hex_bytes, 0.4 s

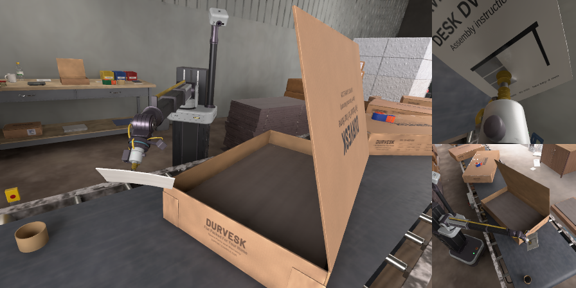R -235 376 610, -2 69 -72, -20 -71 -68, 0. Camera 1379, 3 37 93, 100 -7 0

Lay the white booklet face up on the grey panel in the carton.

BF072D5C77128FF766FFF
